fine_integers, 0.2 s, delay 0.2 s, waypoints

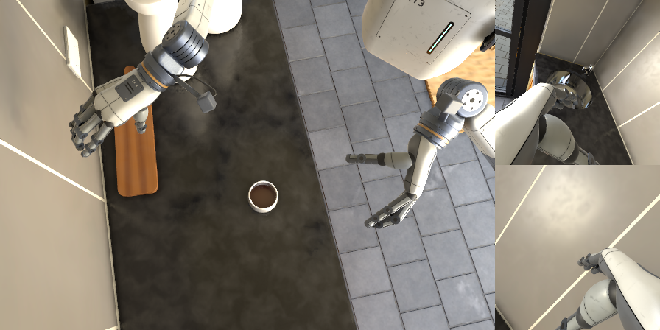R 622 -359 403, 47 -18 -86, 82 -28 51, 96, tips 15 -12 123, 21 106 124, 4 106 125, -13 107 122, -28 104 102. L 455 69 408, 62 -63 -47, -66 -74 13, 96, tips 15 12 123, 21 -106 124, 4 -106 125, -13 -107 122, -28 -104 102. Camera 698 -15 1109, -23 -15 -96, -55 83 0
62177,-35937,40323,21763,15448,4006,9600,1496,-1205,12306,2109,10570,12422,399,10638,12531,-1251,10675,12160,-2811,10441,10219,45527,6900,40779,22349,-7508,12580,9600,1503,1196,12310,2111,-10563,12425,400,-10616,12531,-1256,-10692,12153,-2815,-10435,10223

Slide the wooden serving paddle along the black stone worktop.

59112,-42468,30924,27431,13327,1230,9600,1492,-1200,12307,2112,10562,12425,393,10631,12533,-1256,10666,12164,-2814,10435,10224,45541,6891,40708,22345,-7512,12579,9600,1502,1196,12310,2111,-10563,12425,400,-10616,12531,-1257,-10692,12153,-2816,-10435,10223
